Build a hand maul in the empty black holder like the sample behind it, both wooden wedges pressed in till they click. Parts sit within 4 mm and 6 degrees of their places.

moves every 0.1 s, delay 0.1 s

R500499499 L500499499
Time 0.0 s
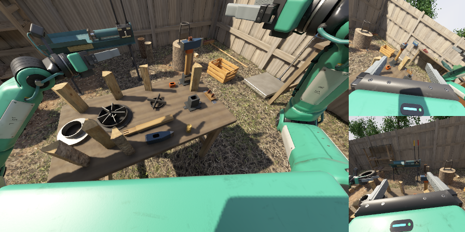C553 R542515346439507579579496561110e617593312 L444550359571507570567463436110e350596264

R501498499 L500498499
R501494499e500496500 L500494499e501496501
R501489499e500491499 L501489499e501490501
R500484498e500487499 L501484499e501485501
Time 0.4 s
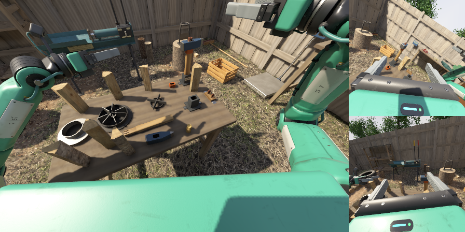C553 R542514346439507579579496561110e617593312 L444549359571507570567462436110e350596264

R500481498e499483499 L501480498e501482501
R500476499e499478500 L500476499e501479502
R501472499e499474502 L500472499e501476503
R501472499e500474502 L500472499e500476504
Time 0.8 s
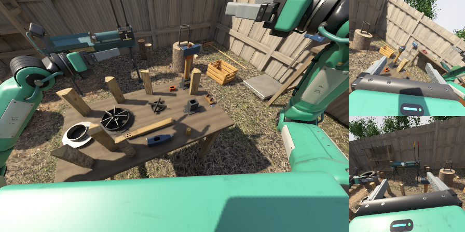C553 R542514346439507579579496561110e616592312 L444549359571507570567462436110e351596265

R501475498e500477501 L500475499e500478503
R500478498e500479500 L500477499e501480502
R500479498e499482499 L501479499e501480501
R500479499e499481499 L501479498e501479500
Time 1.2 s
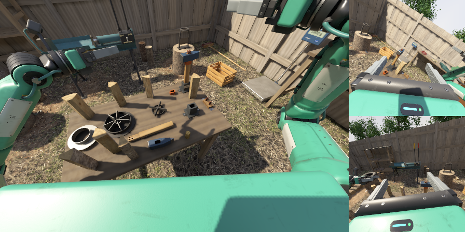C553 R542513346439507579579496561110e616591313 L444548359571507570567462436110e351595265

R501478499e499480499 L501478498e501479501
R501477499e500479500 L500476499e501479502
R501478498e500480500 L500478499e501480501
R500479498e500481499 L500479499e501480500
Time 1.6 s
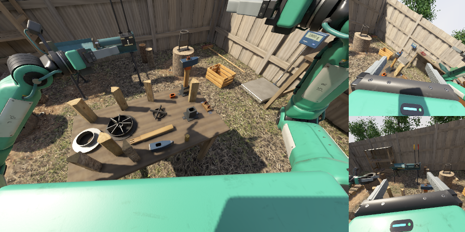C553 R542513346439507579579496561110e616591313 L444548359571507570567462436110e350595265

R500477499e499479500 L501477498e501478501
R500476499e499478500 L501476498e501478502
R501476499e500478500 L501476499e501478502
R501478498e500480499 L500478499e501479501
